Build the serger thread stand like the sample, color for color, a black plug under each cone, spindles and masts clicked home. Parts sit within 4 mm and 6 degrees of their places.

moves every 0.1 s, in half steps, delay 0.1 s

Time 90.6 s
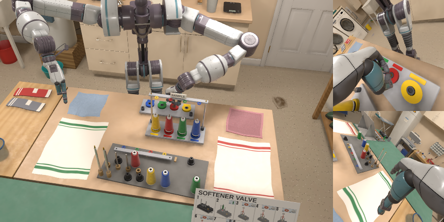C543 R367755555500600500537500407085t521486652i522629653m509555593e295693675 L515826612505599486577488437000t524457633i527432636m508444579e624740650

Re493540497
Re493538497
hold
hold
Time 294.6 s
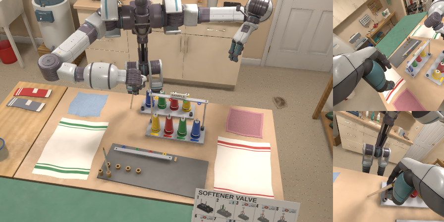C543 R459799610487599510544497590000t524546633i528564635m509554585e348739587 L591712582500600500555500584046t521475653i534409655m509409654e637714695

hold
hold
hold
Ri500501500m500500501
Rt500499500i499504500m500500503
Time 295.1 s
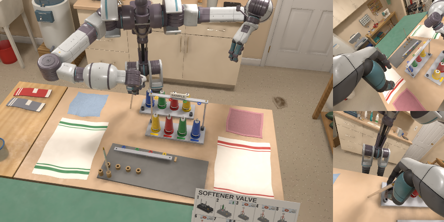C543 R458800610486598511544496590000t524546633i528564635m509554585e348739587 L591712582500600500555500584046t521475653i534409655m509409654e637714695

Rt500497500i499508500m500502505
Ri499509500
Rm500500503
Rm500500502
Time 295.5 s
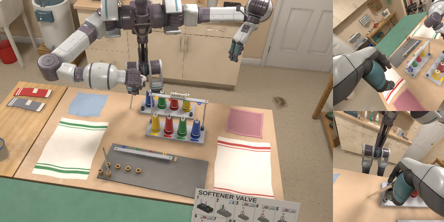C543 R458800610486598511544496590001t524543633i527573635m509556590e348739587 L591712582500600500555500584046t521475653i534409655m509409654e637714695

Rm500499502
R501500503497500501500
R500500504m500499501
R502500507495500502500m500499501
R503502510495500502500
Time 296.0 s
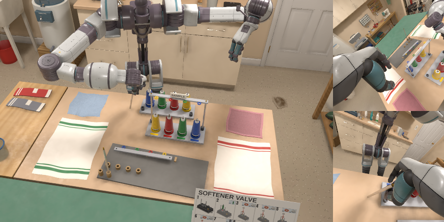C543 R458800611485598510544498590001t524543633i527574635m509555592e348739587 L591712582500600500555500584046t521475653i534409655m509409654e637714695

R502502512495500502500
R502502512494500504500
R502500512492500503500
R504500512492500503500
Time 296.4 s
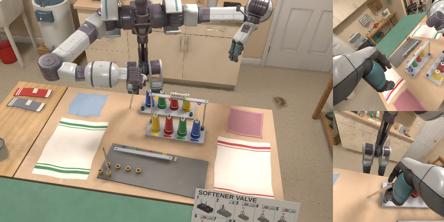C543 R459800613483598506544502590001t524543633i527574635m509554593e349738586 L591712582500600500555500584046t521475653i534409655m509409654e637714695

R502502512493500502500
R502502512495500502500
R501502509495500502500
R502500507497500503500
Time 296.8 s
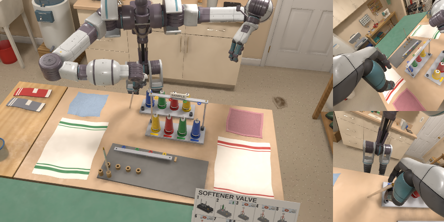C543 R459800615481598500544508589001t524543633i527574635m509554593e351737585 L591712582500600500555500584046t521475653i534409655m509409654e637714695

R502500505497500501500
R501500503
hold
hold
